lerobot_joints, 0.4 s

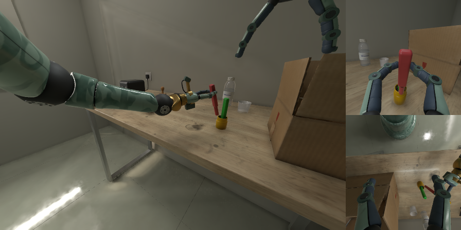R joints 108 12 -85 95 104 -97 -5, 355 48 1065, 0 0 -100, 0 100 0, 83, tips 0 -50 96, 0 49 97. L joints 39 58 -58 94 50 26 103, 498 181 965, 79 -59 17, -60 -80 2, 12, tips 0 13 96, 0 -10 96. Torso joints 373. Camera 109 57 1039, 75 55 -37, 59 -80 0
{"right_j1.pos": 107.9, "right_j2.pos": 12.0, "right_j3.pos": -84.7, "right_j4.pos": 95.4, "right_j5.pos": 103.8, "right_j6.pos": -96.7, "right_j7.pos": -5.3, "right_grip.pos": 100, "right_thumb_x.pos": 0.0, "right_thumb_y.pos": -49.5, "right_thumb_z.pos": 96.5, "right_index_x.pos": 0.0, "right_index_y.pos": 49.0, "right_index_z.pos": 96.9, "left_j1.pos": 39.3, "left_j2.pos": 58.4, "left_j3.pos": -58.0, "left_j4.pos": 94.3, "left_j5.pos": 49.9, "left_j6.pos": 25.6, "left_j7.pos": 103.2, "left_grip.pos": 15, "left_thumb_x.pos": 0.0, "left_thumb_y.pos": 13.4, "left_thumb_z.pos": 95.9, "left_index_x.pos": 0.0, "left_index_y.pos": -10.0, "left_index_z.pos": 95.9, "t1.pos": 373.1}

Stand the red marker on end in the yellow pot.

{"right_j1.pos": 107.9, "right_j2.pos": 12.0, "right_j3.pos": -84.7, "right_j4.pos": 95.4, "right_j5.pos": 103.8, "right_j6.pos": -96.7, "right_j7.pos": -5.3, "right_grip.pos": 100, "right_thumb_x.pos": 0.0, "right_thumb_y.pos": -49.5, "right_thumb_z.pos": 96.5, "right_index_x.pos": 0.0, "right_index_y.pos": 49.0, "right_index_z.pos": 96.9, "left_j1.pos": 41.8, "left_j2.pos": 54.0, "left_j3.pos": -60.0, "left_j4.pos": 88.8, "left_j5.pos": 47.6, "left_j6.pos": 26.8, "left_j7.pos": 104.7, "left_grip.pos": 0, "left_thumb_x.pos": 0.0, "left_thumb_y.pos": -2.8, "left_thumb_z.pos": 88.2, "left_index_x.pos": 0.0, "left_index_y.pos": 12.7, "left_index_z.pos": 83.1, "t1.pos": 373.1}
